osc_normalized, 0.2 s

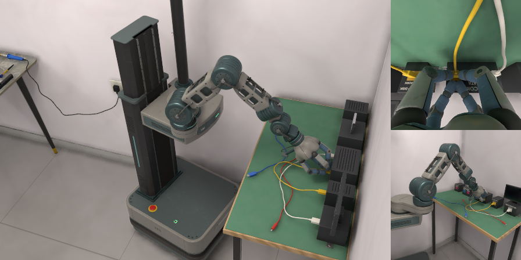R 718 47 61, 71 19 -68, 28 81 52, 11, tips 0 -20 157, 20 0 157, 0 10 152, -10 0 152. Camera 1088 -1201 1401, -47 58 -67, 81 59 -6

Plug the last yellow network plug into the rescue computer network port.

[0.031, 0.006, 0.003, 0.015, -0.025, 0.001, 1.00, 0.000, 0.032, -0.023, -0.048, 0.000, -0.038, 0.000, -0.043, -0.032, 0.043, 0.000, -0.035]
